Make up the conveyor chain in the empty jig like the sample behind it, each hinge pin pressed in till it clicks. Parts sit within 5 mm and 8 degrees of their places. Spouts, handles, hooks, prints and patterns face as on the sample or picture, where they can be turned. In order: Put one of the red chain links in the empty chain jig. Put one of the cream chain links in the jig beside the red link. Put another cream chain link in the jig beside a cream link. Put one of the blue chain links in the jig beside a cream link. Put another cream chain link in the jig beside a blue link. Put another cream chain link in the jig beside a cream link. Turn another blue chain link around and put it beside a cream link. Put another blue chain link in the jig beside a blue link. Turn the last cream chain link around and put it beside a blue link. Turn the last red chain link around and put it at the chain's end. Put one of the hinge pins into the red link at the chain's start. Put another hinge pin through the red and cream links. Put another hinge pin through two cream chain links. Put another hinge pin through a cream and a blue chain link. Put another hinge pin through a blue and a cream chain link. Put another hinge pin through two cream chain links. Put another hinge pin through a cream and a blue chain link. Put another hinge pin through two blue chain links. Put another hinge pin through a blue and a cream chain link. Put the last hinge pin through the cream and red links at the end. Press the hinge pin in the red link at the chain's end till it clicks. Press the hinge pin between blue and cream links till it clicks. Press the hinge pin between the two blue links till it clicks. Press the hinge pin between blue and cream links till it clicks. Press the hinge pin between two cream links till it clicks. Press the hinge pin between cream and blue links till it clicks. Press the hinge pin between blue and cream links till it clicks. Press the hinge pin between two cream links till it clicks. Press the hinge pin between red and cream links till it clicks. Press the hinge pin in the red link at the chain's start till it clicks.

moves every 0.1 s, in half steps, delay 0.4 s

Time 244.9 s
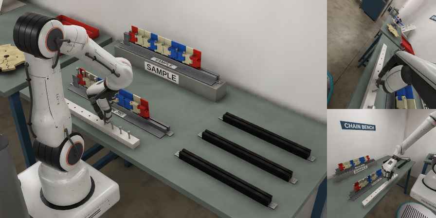C536 R441761587508599507432500574000t521551677i523581678m509562605r486557594l469556585e423628495

R501476498t501508498m500500495r500500496
R502466501m500500495r499500496l501501496
R504458509r499500496
R507454520500498500500m500500496r500500496l500501497
R513458539503498499500i501492498m500500496r500501496l500501497
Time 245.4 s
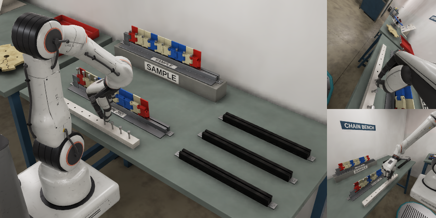C536 R441759587508599507432500574000t521552676i523580678m509562602r486557591l470557581e422628494

R520462556504500497500
R525466572505500496500m500500496r500501496l500501497
R529470581507500495500m500500496r500501496l500501497
R525476575507500495500
R521482561507500495500m500501497r499502498l500500498
